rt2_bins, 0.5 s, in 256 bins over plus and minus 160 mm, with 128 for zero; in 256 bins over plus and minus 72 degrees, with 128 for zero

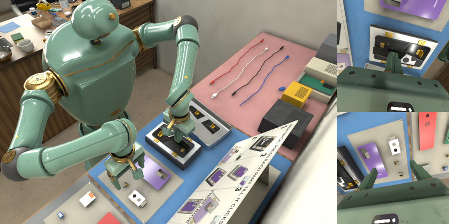R 563 -226 111, 1 0 -100, 0 -100 0, 90. L 570 4 81, 0 0 -100, -100 0 0, 0. Base. Camera 901 -401 790, -46 50 -73, 74 67 -1

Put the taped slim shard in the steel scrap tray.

0 128 128 128 128 128 128 46 128 219 120 128 127 114 255 128 128 128
